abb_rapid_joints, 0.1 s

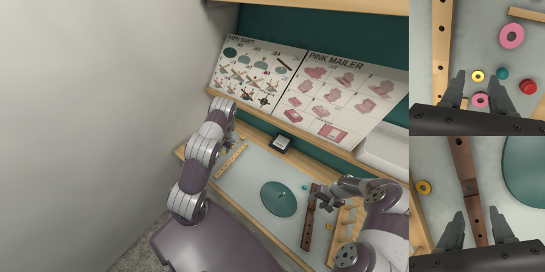R joints 3 55 13 75 0 37 -12, 545 -210 61, 0 0 -100, -16 99 0, 44. L joints 19 46 19 85 0 30 -18, 475 331 63, 0 0 -100, -2 100 0, 41. Torso joints 796. Base. Camera 1 55 810, 47 46 -75, 70 -72 0
T_ROB_R: MoveAbsJ [2.6,54.6,13.1,74.7,0.1,37.3,-11.7], vmax, fine, tool0;
T_ROB_R: g_MoveTo 44.0;
T_ROB_L: MoveAbsJ [19.0,45.8,19.1,85.4,-0.1,29.7,-17.9], vmax, fine, tool0;
T_ROB_L: g_MoveTo 40.8;
Set_torso [796.2];
Set_base [0.0,0.0,0.0];

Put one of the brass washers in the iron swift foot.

T_ROB_R: MoveAbsJ [2.6,54.5,13.1,74.8,0.1,37.3,-11.7], vmax, fine, tool0;
T_ROB_L: MoveAbsJ [19.1,47.2,18.2,83.2,-0.1,31.1,-17.9], vmax, fine, tool0;
Set_base [-0.1,-0.1,0.0];
